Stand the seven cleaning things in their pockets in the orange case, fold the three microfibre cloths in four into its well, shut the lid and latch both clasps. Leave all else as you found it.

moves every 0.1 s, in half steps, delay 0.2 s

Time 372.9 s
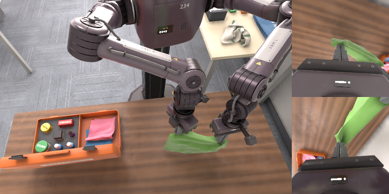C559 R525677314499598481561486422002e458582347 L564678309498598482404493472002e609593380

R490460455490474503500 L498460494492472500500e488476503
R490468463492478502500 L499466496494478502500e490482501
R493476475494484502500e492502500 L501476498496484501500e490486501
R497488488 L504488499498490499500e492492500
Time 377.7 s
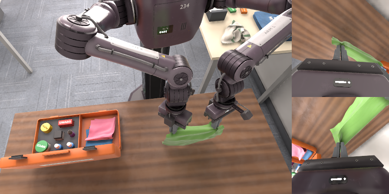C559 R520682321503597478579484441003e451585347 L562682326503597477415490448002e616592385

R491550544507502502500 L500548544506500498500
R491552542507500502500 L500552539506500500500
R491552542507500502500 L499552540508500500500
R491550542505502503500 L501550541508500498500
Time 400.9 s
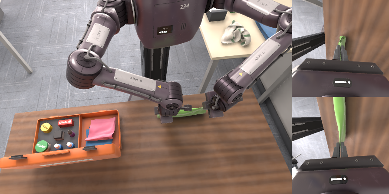C559 R513708350496593536511536407003e452608340 L566708357496593535511536407002e612606379

R503518466501500502500 L503518466502500499500
R503524466 L503522466
R505526465500500500500 L503526466
R505528465 L505530465
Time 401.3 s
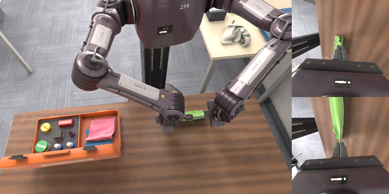C559 R514711342496593537511537408003e457611340 L567711348495593537511538408002e606609375

R503530466 L505530465
R505530465 L503528466
R505530465 L503528466
R503528466 L505530465
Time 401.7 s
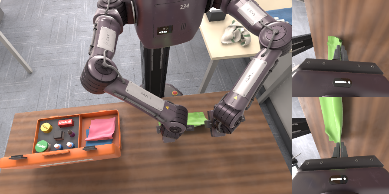C559 R515718334496593537511538408003e463615339 L568718340495593537511538408002e597615372

R503528466 L504530468
R504524470 L503524472
R504520476 L502520477
R501510489 L501510489
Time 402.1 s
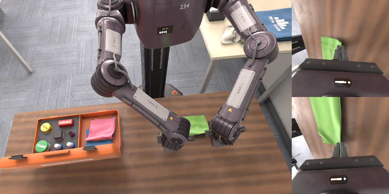C559 R516725326496593537511537408003e470619339 L568725332495593537511538408002e587622369

hold
R499498504
L502498506
hold
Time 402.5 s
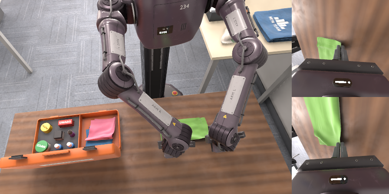C559 R517727323496593537511537408003e472620340 L569727329496593537511537408002e584624369

hold
R499498502500500500513 L500498506500500500514
L500498506
hold
hold
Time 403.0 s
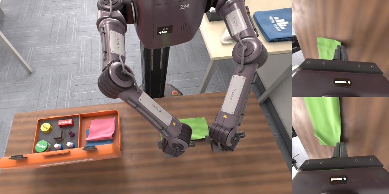C559 R517727323496593537511537408003e472620340 L569727329496593537511537408002e584624369

hold
hold
hold
hold
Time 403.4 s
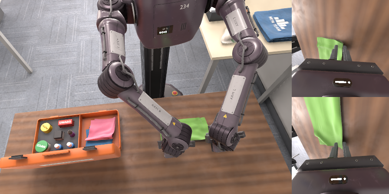C559 R517727323496593537511537408016e472620340 L569727329495593537511537408016e584624369

hold
hold
L502498506
L502498508
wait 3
R501490496 L499488498
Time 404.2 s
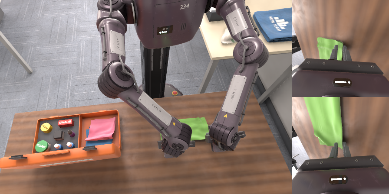C559 R517727323496593537511537408016e472620340 L569727329496593537511537408016e584624369

R501480487498500499500 L502478491498500499500
R500472485494498500500 L503472489494502500500
R501470487494496500504 L502470493493504498504
R503478495493488498500 L502478508491512496500
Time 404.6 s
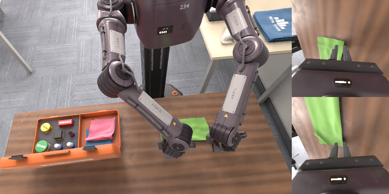C559 R517724320496594535512535407016e472618340 L569724327496594535510535407016e585621368

R505486503492482494508 L498486523488522495507
R505490509492478494500 L498490530488528495500
R505490509492476494503 L498490530488528493504
R504490507492476494500 L495490528486528494500
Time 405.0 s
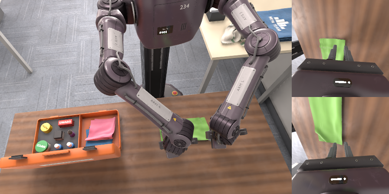C559 R518720320495596529525529408024e470614339 L569720330504596527497528404023e592614370

R505490509494478493504 L495490528486526495503
R505492509493478496500 L495490528488526495500
R507490509493476496503 L495490528488528493503
R505490509492476494500 L497490528488528493500
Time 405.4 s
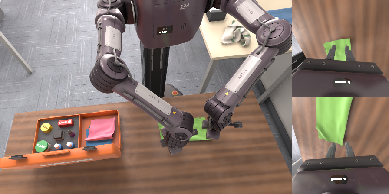C559 R519718321495597523542523412031e468611339 L568718335513598515478518404030e598608372

R504490507492478494503 L497490526488528495504
R504490507492478494500 L495490526488528495500
R504490507492476494504e501482502 L495490528488526493503
R506490507492476494500 L495490528488526493500
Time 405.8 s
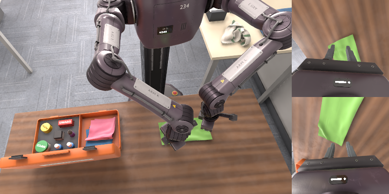C559 R520716322496599516558516420037e466608340 L567716341520598502458511410037e601603374

R507490509492478494503 L495490526488528495504e514498506
R505490509494478493500 L495490526486528495500e514502506
R507490509494476493504 L495488526486526494503
R507490509492476494500 L492488525488526493500
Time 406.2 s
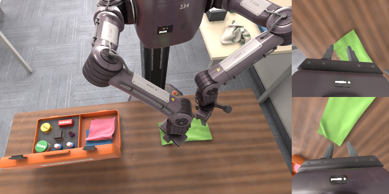C559 R521714324498599510572508432044e464604340 L566714347523597488440504420044e603601375

R506490507492478494500 L492490525488526495503
R504492507493482496500 L494492524490524494500
R504492507495484497500 L495492520492520494500
R503494503498490499500 L497494511495512497500
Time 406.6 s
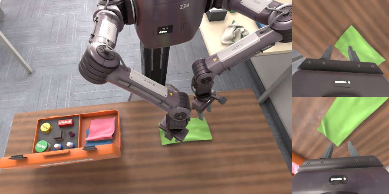C559 R523713325501600504583502444048e463601340 L564712352524594474425501433050e603598376

R501498502499498498503
hold
R499500502500500500500
hold
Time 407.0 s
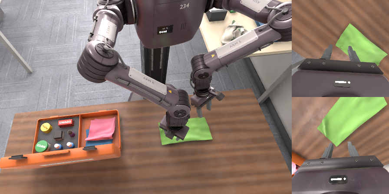C559 R523712325502600503585500448048e462600341 L564711353523593471422500437050e602597376

hold
hold
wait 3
L500500500
L499500498
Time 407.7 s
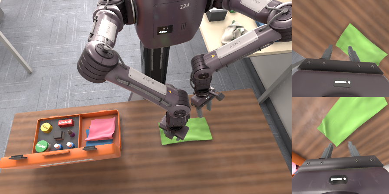C559 R523712325502600503585500448051e462600341 L564712353523593471422500437050e602597376

hold
hold
hold
R507502502500492500500 L488502503496506499500
R515506500500484500500 L478506504493512498500
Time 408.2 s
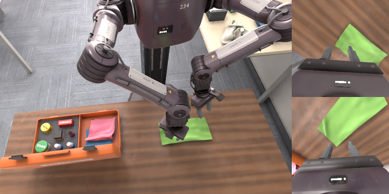C559 R523712325502600503585500448051e462600341 L564712353523593471422500437050e602598376

R519508501498476501500 L470508504493518496500
R523510502498472501500e526518497 L466508503490522494500
R525510501500470500500e531522498 L462510506490524494500
R525512501500468500500 L460512507490524494500
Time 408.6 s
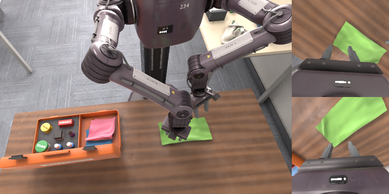C559 R527714325501600503592500461051e467602340 L559713353522591464416499446050e595600373

R527512501500468500500 L462510504490524494500
R527512501500470500500 L463510502491524496500
R530516504500470500500e536520503 L460516499489524497500
R531522506500472500500e536532503 L457522493489526497500
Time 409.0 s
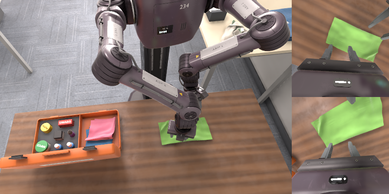C559 R533717325500600504599500484051e475604341 L550716353518587454407500463050e586603370

R531526508502472499500e536532504 L458526489491528498500e481528493
R529528509502474499500 L461526486491526498500e501538496
R521530507500484500500 L475528490494516500500e514544498
R510528506500494500500e517528502 L490528494498508501500e525540501
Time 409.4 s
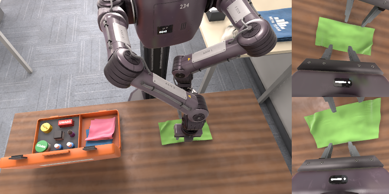C559 R539722326499600505600500506051e482610342 L541721351510583445402500482050e581610368

R504524505500498500500e506532500 L496524495e525532501
R499518504e502530499 L499518496e517524502
R497510503499500498497 L500510500e509512504
hold
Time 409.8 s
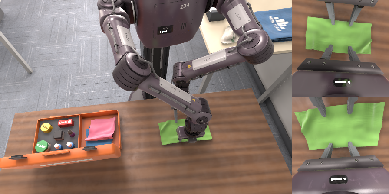C559 R542729327499600505599501512051e484616342 L539727349507582443401500488050e585618368

hold
R499498502500500500509
R501498502
hold
